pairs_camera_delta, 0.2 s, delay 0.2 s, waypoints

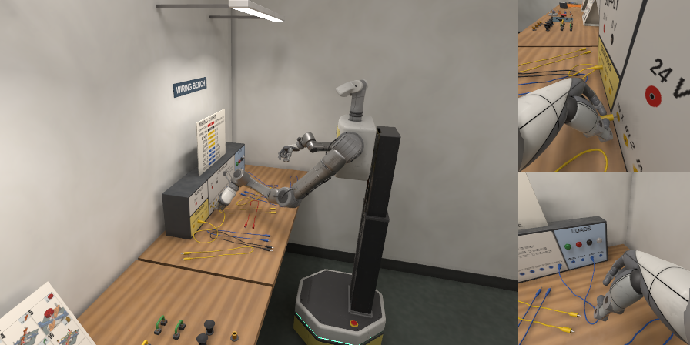R 162 -83 2236, -48 88 -7, -65 -30 70, 12, tips 16 31 122, 18 71 124, 7 47 80, -11 44 71. L -248 201 1852, -57 64 51, 18 -51 84, 0, tips 18 -39 122, 19 -62 124, 7 -48 69, -11 -47 61. Base. Camera 932, 2 -93 -37

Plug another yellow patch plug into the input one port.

R: position x=+0 y=+0 z=+0 grip=+1 thumb thumb_x=+0 thumb_y=-1 thumb_z=+0 index index_x=+0 index_y=+0 index_z=-1 middle middle_x=+0 middle_y=+1 middle_z=-1 ring ring_x=+0 ring_y=+0 ring_z=+0 | L: position x=-3 y=+0 z=+1 rotation rx=-0.1 ry=+0.6 rz=+0.4 thumb thumb_x=+1 thumb_y=-12 thumb_z=-5 index index_x=+2 index_y=+12 index_z=-6 middle middle_x=+0 middle_y=+0 middle_z=+0 ring ring_x=+0 ring_y=+0 ring_z=+0 | base forward=+0 left=+0 turn_left=+0.0
